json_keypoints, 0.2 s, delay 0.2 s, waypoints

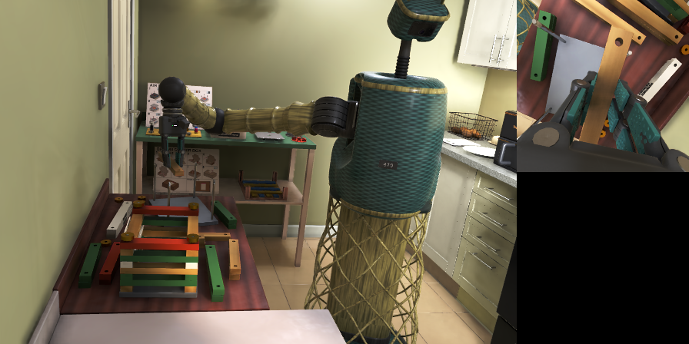R 406 -691 205, 14 11 -98, 62 -78 0, 27. Base. Camera 1750 -95 626, -93 -21 -29, -25 97 9
{"arm": {"points": [389.1, -704.2, 323.0, 390.9, -673.0, 204.7, 420.5, -710.0, 204.9]}, "base": [0.0, 0.0, 0.000]}

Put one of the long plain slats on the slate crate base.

{"arm": {"points": [404.6, -723.5, 308.7, 415.1, -703.1, 190.5, 427.7, -718.6, 190.7]}}
